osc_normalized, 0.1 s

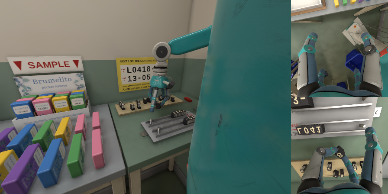R 302 -504 74, 1 0 -100, 100 9 1, 18, tips 0 -16 123, 80 0 120, 0 16 123, -81 0 119. L 378 179 345, 0 0 -100, 0 -100 0, 126, tips 0 73 123, 73 0 123, 0 -73 123, -73 0 123. Base. Head -60 22. Camera 123 -80 284, 47 -80 -37, -86 -51 0

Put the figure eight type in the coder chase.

[-0.070, 0.009, 0.000, -0.002, -0.003, -0.187, 0.95, 0.000, 0.000, 0.000, 0.000, 0.000, 0.000, 0.000, 0.000, 0.000, 0.007, 0.000, 0.003, 0.000, 0.000, 0.000, 0.000, 0.000, 0.000, -1.00, 0.000, 0.000, 0.000, 0.000, 0.000, 0.000, 0.000, 0.000, 0.000, 0.000, 0.000, 0.000, 0.000, 0.000, 0.000, 0.000, 0.000]
